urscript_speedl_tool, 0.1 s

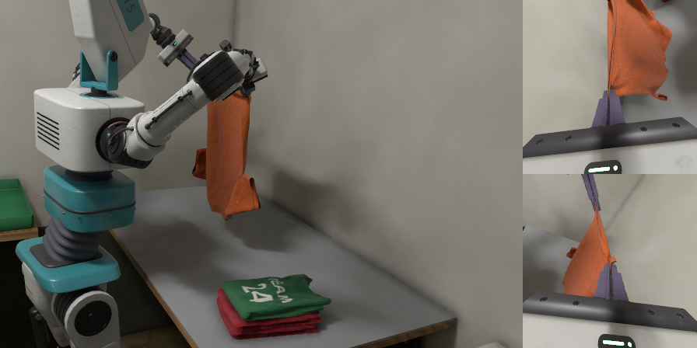R -34 197 1643, 4 40 92, 87 -47 17, 4. L -180 187 1898, 76 64 5, -55 69 -47, 3. Base. Camera 725, 2 27 96, 100 -8 0

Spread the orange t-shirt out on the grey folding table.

speedl(in_tool([-0.002, 0.005, -0.003, 0.02, -0.03, -0.07]), a=5) # right
rq_move(244) # right
speedl(in_tool([-0.004, 0.003, 0.002, -0.01, 0.02, -0.04]), a=5) # left
rq_move(255) # left
set_base([0.000, 0.000, 0.00])
